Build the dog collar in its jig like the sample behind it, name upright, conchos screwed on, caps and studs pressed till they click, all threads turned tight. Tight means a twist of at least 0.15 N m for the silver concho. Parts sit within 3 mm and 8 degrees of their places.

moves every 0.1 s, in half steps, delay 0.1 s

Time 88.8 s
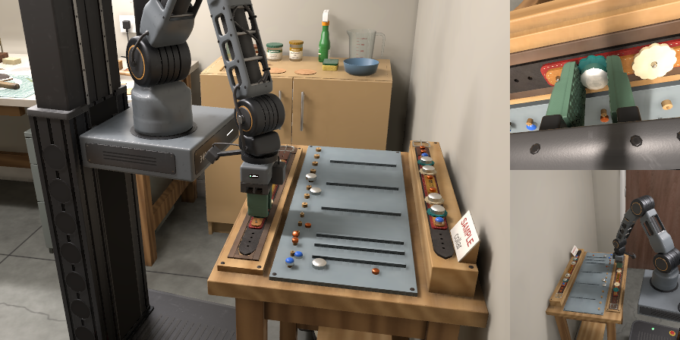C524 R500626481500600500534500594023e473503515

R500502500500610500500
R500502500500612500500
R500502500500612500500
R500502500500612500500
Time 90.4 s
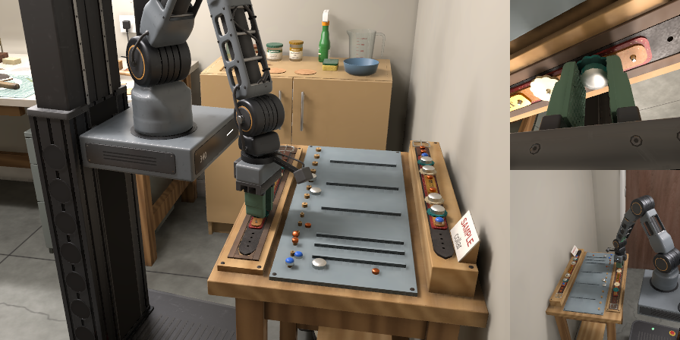C524 R500626481500600500447500415023e473503515

hold
R500500500500492500500
R500500500500450500500
R500500500500406500500
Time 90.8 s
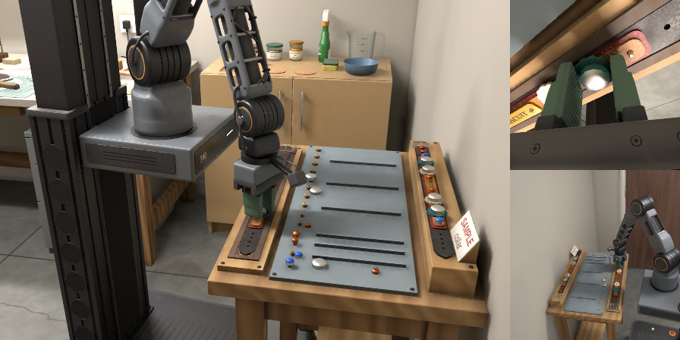C524 R500626481500600500440500420029e473503515

R500500500500384500500
R500498500500380500500
R500498500500380500500
R500500500500382500500
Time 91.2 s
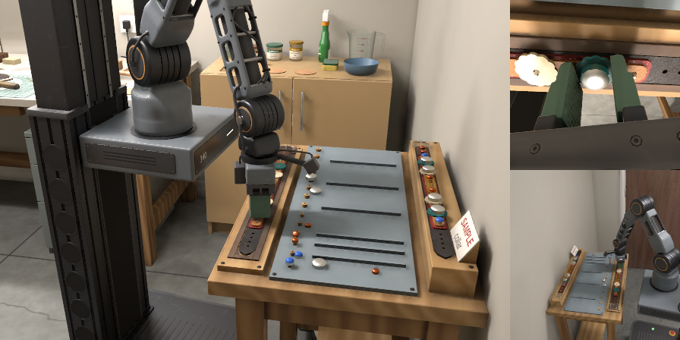C524 R500626481500600500504500400029e473503515

R500500500500382500500
R500500500500382500500
R500500500500382500500
R500500500500380500500
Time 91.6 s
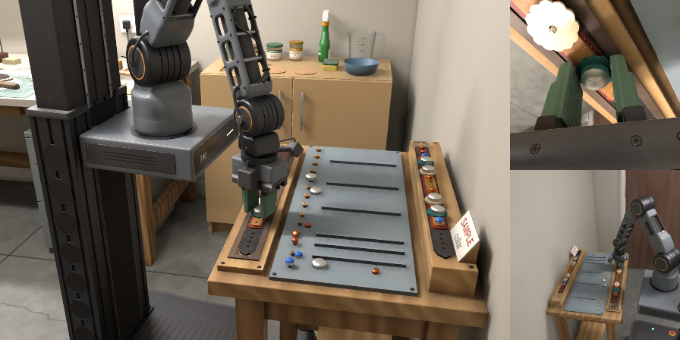C524 R500626481500600500587499450029e473503515

R500500500500380500500
R500500500500380500500
R500500500500382500500
R500500500500390500484
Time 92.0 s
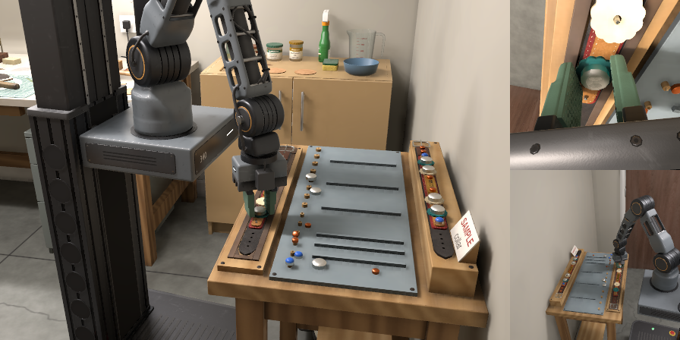C524 R500626481501600500593500537029e473503515

R500500500500432500500
R500500500500474500500
hold
hold
